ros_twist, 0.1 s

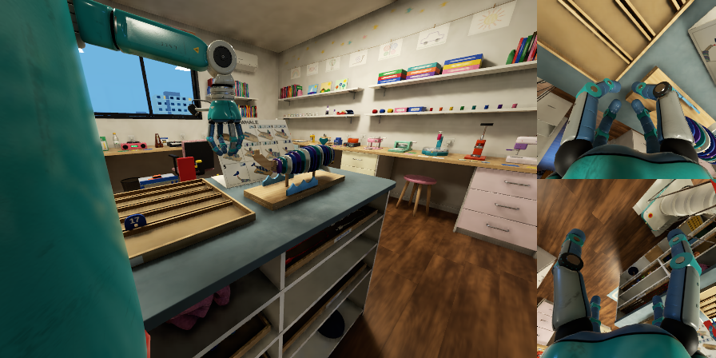R 371 -196 1179, 0 0 -100, 0 100 0, 126, tips 0 -73 123, 72 0 123, 0 72 123, -72 0 123. L 353 534 1016, 1 1 -100, 5 100 1, 26, tips 0 19 123, 19 0 124, 0 -20 123, -20 0 123. Base. Head 52 17. Camera 134 73 1088, 59 75 -30, 78 -62 0

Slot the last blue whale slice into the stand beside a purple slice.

right_twist: {linear: {x: 0.000, y: 0.000, z: 0.000}, angular: {x: 0.00, y: 0.00, z: 0.00}}
right_gripper: {position: 0.126}
right_thumb: {thumb_x: 0.000, thumb_y: 0.000, thumb_z: 0.000}
right_index: {index_x: 0.000, index_y: 0.000, index_z: 0.000}
right_middle: {middle_x: 0.000, middle_y: 0.000, middle_z: 0.000}
right_ring: {ring_x: 0.000, ring_y: 0.000, ring_z: 0.000}
left_twist: {linear: {x: -0.240, y: 0.026, z: -0.146}, angular: {x: -0.05, y: -0.02, z: -1.26}}
left_gripper: {position: 0.025}
left_thumb: {thumb_x: 0.000, thumb_y: 0.000, thumb_z: 0.000}
left_index: {index_x: 0.000, index_y: 0.000, index_z: 0.000}
left_middle: {middle_x: 0.000, middle_y: 0.000, middle_z: 0.000}
left_ring: {ring_x: 0.000, ring_y: 0.000, ring_z: 0.000}
cmd_vel: {linear: {x: 0.000, y: 0.000}, angular: {z: 0.00}}
head: {pan: 0.00, tilt: 0.00}
